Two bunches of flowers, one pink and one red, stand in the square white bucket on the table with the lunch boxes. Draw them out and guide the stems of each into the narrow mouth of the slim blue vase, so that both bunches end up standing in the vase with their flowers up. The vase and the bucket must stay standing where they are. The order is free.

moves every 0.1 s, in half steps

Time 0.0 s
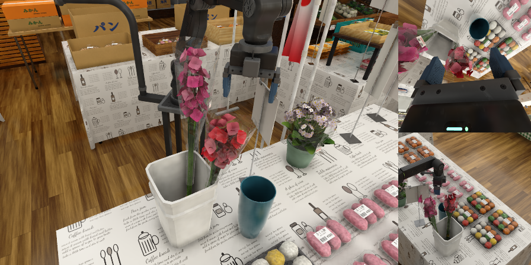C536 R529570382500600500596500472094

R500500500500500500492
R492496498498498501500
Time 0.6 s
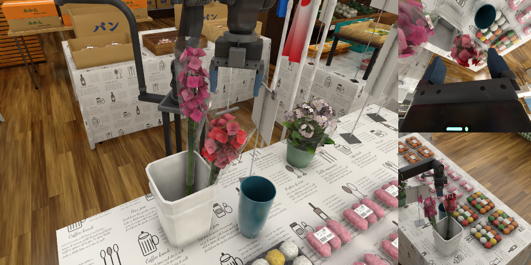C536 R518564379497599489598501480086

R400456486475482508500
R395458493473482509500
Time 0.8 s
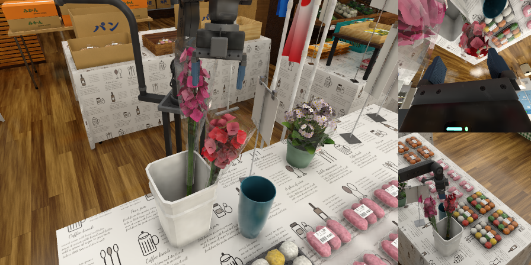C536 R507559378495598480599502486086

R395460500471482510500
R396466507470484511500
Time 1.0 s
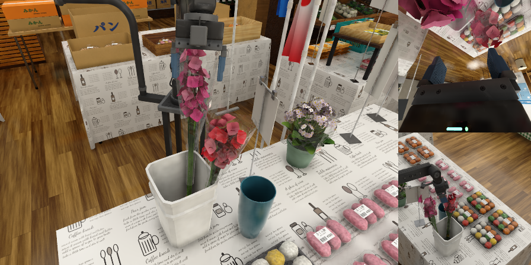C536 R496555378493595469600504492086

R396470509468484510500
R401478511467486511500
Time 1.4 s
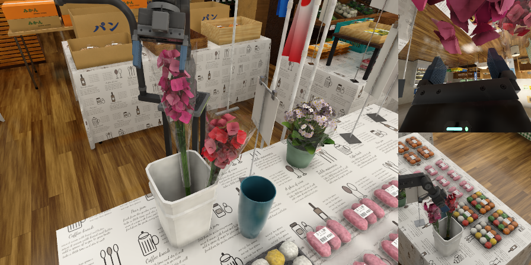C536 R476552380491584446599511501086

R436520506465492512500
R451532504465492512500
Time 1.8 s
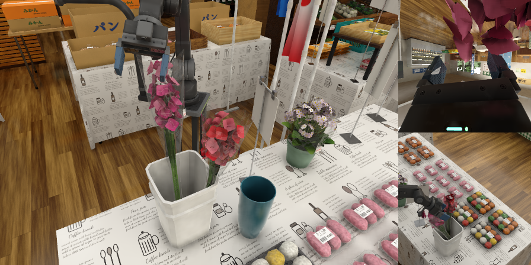C536 R466557382490567426598518502087

R484568505468492512500
R496498498498500501500
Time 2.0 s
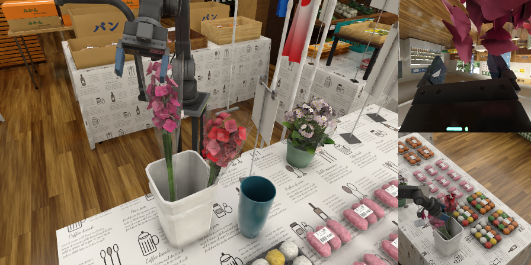C536 R467557382490568427598517503086

hold
hold
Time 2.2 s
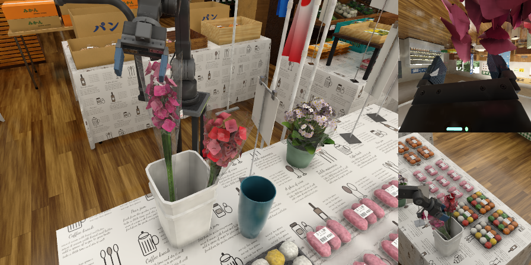C536 R466557382491567427598517503086

R502500499499502503500
hold
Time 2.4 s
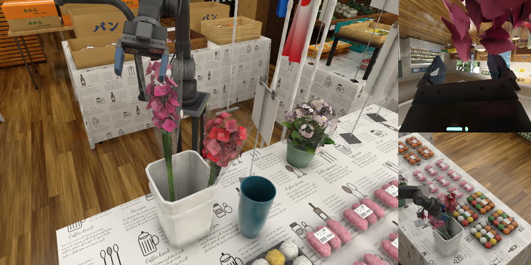C536 R466556382490567427598518502086

R498498501
R492488507
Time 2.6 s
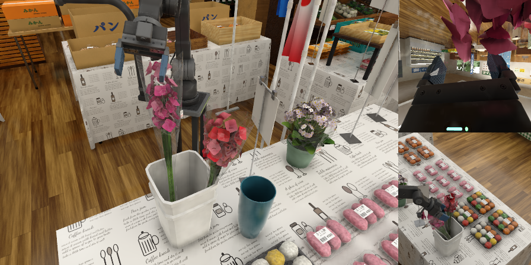C536 R466556382490567427598518502086

R484470512
R475444506496502500500
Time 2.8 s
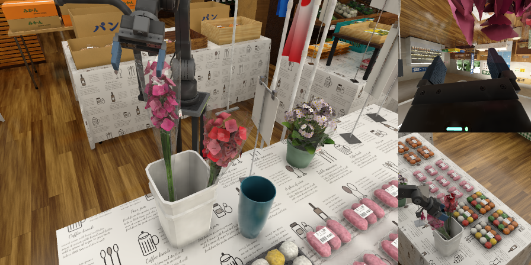C536 R464552384489567426598518502086

R464430498492506502500
R443438495486510508500
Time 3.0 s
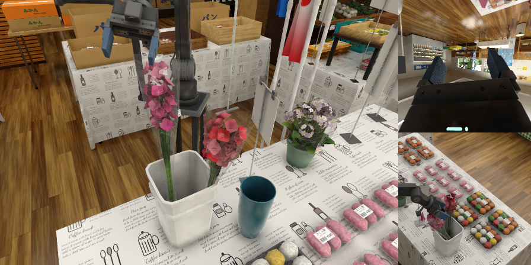C536 R460545383486564424598519499086

R425456496481512519500
R417484501477512523500
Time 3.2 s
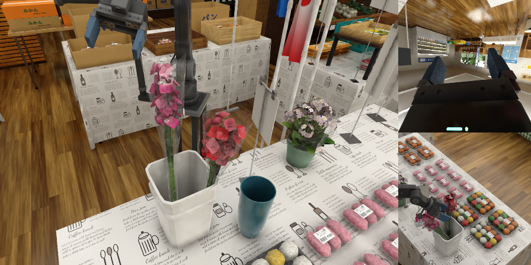C536 R451541383479556420596526493086

R423506504478510525500
R447516504483506518500
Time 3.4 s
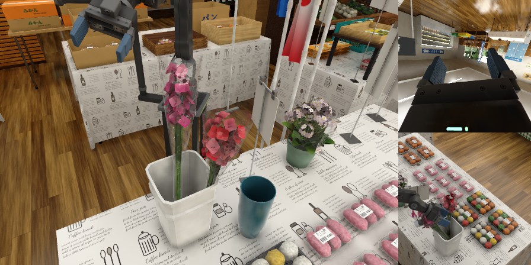C536 R444542383472548417593533488086

R471514501488502512500
R481512500492500507500
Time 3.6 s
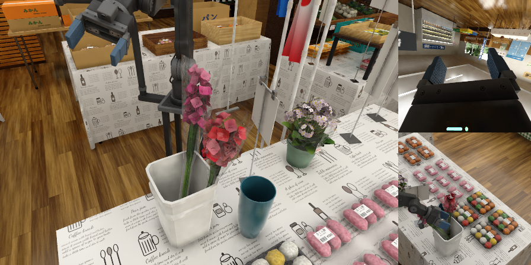C536 R441544383470544415592536486086

R482512501494500506500
R482514501493502504500
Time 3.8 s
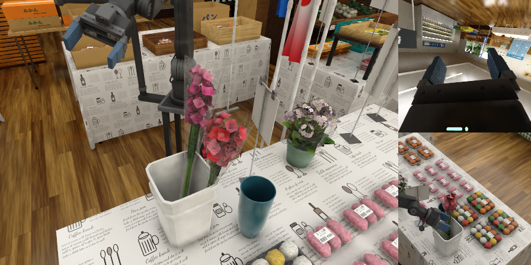C536 R439545384469542415591538485086

R479512501491502505500
R477510500492502507500
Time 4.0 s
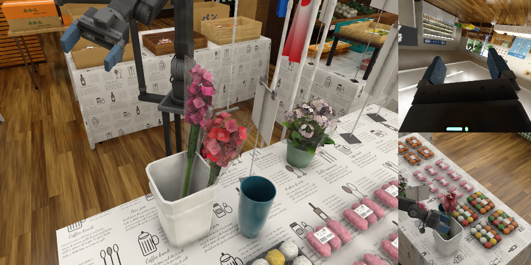C536 R437546384468538414591539483086

R484514500493500504500
R488518500494496501500
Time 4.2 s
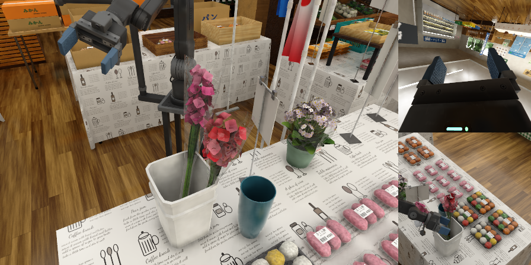C536 R436548384468536412590539483086

R491520501494496501500
R489518502495496503500
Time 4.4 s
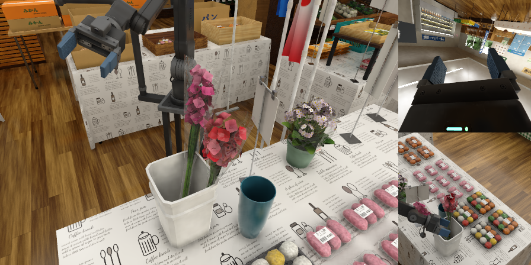C536 R435550384469534411590539484086

R489518502495496503500
R488520500494496501500
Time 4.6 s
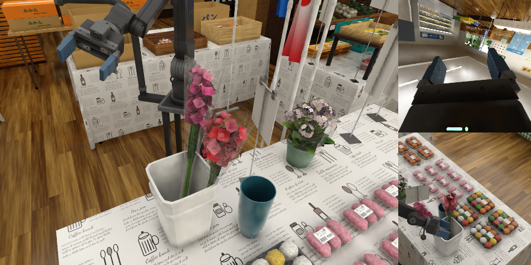C536 R433552384470532410590540485086

R488518500494496501500
R491520501494494501500
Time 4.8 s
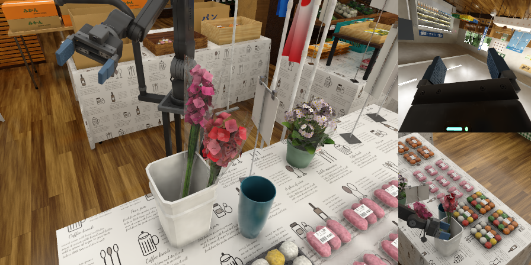C536 R432554384472530409590540485086

R492526502493490500500
R493528504495488499500
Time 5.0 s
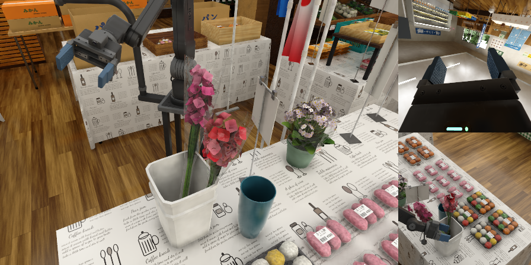C536 R431557384475528407591540488086

R497520502
hold
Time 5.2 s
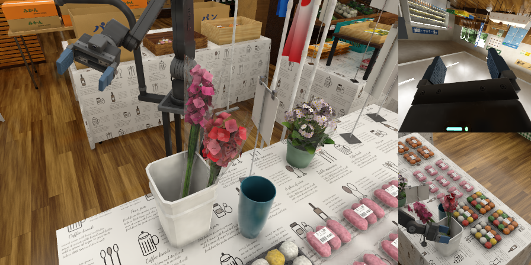C536 R431558384477527406591539489086

hold
hold
R508508502498494501500
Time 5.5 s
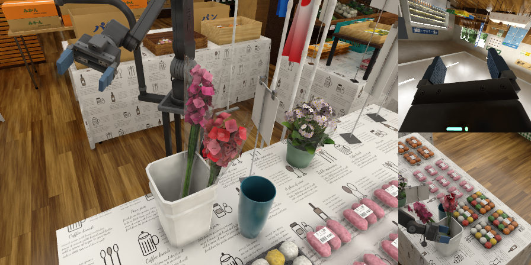C536 R431558384477527406591539489086

R518520506496488500500
R531536509493478500500
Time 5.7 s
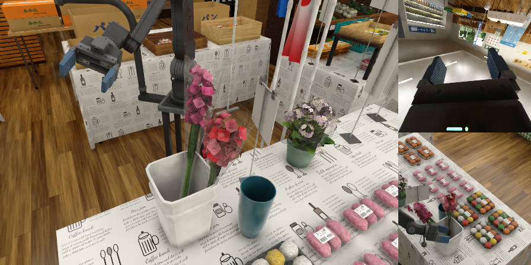C536 R432559384480526406591540492086

R542548512491470501500
R549556515492466502500
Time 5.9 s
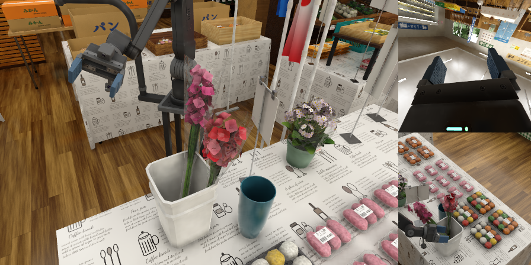C536 R437565386491523403592540501086

R552558516492464502500
R553558517491462501500
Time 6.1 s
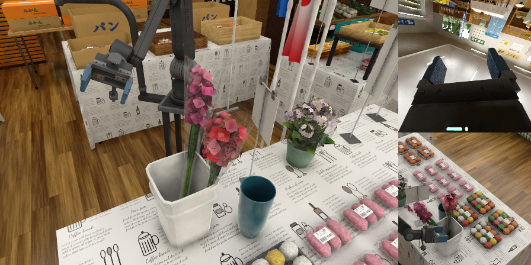C536 R443571388503520402591541511086

R552558520491462501500
R553556522493462500500
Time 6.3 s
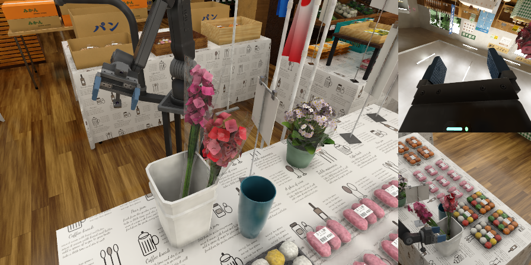C536 R448577390517517403588541522086

R553556522492462498500
R551556523490462499500
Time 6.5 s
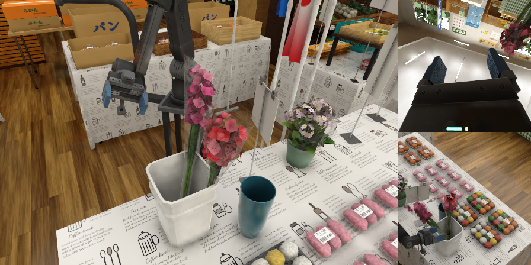C536 R454583392530514406585542533086

R551556523490462499500
R551556526490462499500
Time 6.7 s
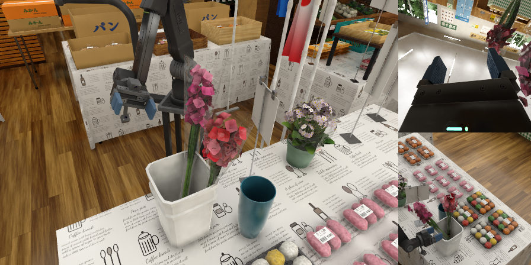C536 R459589394543510410579543543086

R551556526490462499500
R551556526488462500500
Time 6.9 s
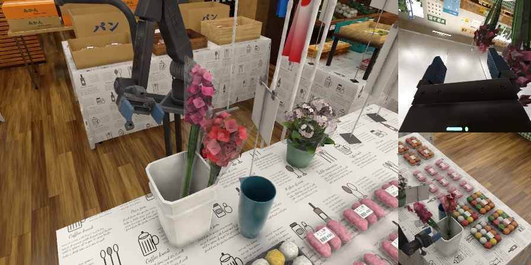C536 R464595397555507417573545552086

R551556526488462500500
R552554527490464499500
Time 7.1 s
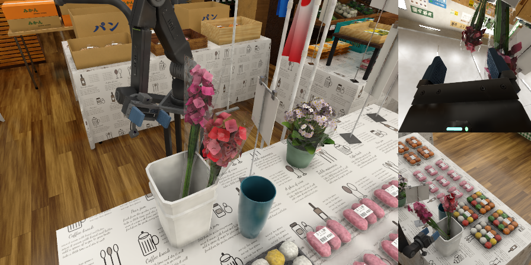C536 R470601400566503425566547559086

R553554526490464499500
R560550518490466499500
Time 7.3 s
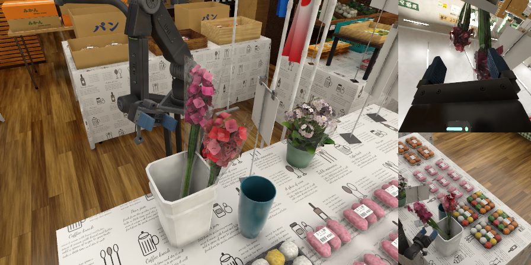C536 R475606403575500434558549565086

R563544508492470498500
R555528495495480499500
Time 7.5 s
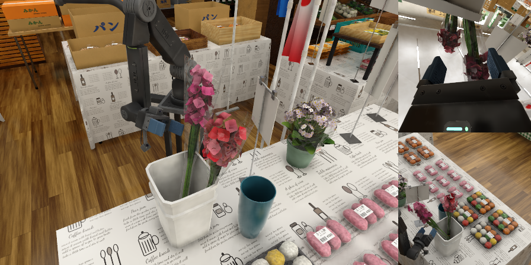C536 R482611404582498442551551570086

R540510485
R521502488
